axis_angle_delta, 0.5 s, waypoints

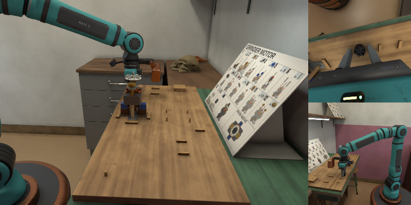R 494 360 33, 0 0 -100, -23 97 0, 47. Camera 807 -484 357, -22 90 -38, 97 25 2

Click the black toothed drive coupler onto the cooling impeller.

position: 0.1 -0.1 1.2; rotation: 0.04 1.00 -0.05 0.3; gripper: 1.9
